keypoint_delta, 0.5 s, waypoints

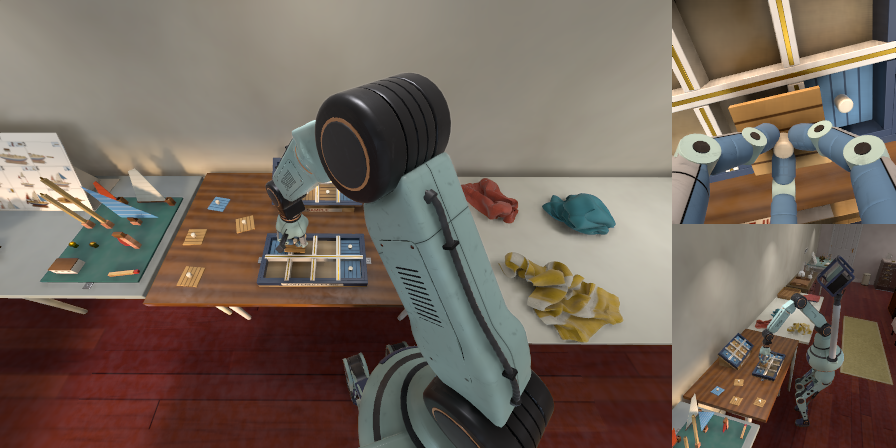R -136 639 385, -7 100 4, -73 -8 68, 9, tips 0 -12 146, 10 6 146, -12 6 146. Base. Camera 713, 0 82 58, 100 0 0

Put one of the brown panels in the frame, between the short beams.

R522509503491499508505500497t500510495i488493493m512493493
